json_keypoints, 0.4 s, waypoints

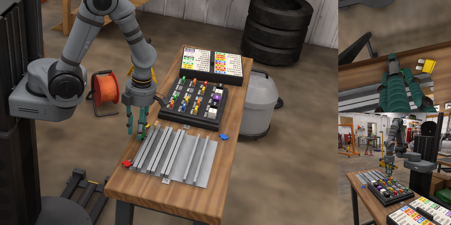R 383 -49 10, 0 0 -100, -37 93 0, 35. Base. Camera 499 -1274 927, -1 83 -55, 99 8 11
{"arm": {"points": [382.9, -48.2, 130.4, 392.9, -74.0, 10.4, 372.9, -23.0, 10.3]}, "base": [0.0, 0.0, 0.000]}

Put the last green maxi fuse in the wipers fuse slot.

{"arm": {"points": [399.8, -24.7, 173.3, 413.5, -56.3, 55.4, 382.7, -14.3, 52.1]}, "base": [0.0, 0.1, 0.000]}
